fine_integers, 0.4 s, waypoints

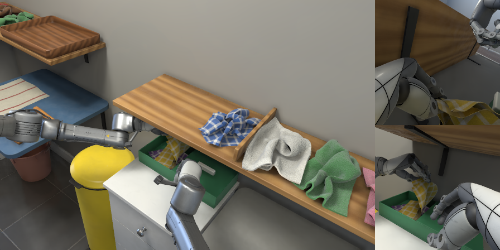R 689 -121 893, 15 50 -85, 91 26 31, 24, tips 15 30 134, 26 71 135, 7 71 135, -11 44 71. L 834 15 925, 66 -61 -44, -4 56 -83, 0, tips 17 -41 135, 25 -55 136, 9 -53 137, -11 -46 60. Base. Camera 162 -572 1637, 62 51 -60, 67 -74 7
68901,-12076,89305,-16418,-23471,-7693,2445,1520,3007,13403,2587,7065,13521,705,7080,13500,-1067,4365,7100,83393,1509,92545,-4777,21973,-11447,0,1686,-4076,13494,2479,-5460,13583,859,-5268,13654,-1072,-4640,6017,0,0,0

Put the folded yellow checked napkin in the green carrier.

68905,-12082,89302,-16421,-23477,-7682,2434,1569,3009,13407,2589,7126,13503,708,7077,13503,-1069,4365,7109,83815,1019,87298,-2896,23761,-7019,0,1955,-6518,12548,2156,-4082,12997,500,-4140,13002,-1068,-4560,6077,0,0,0
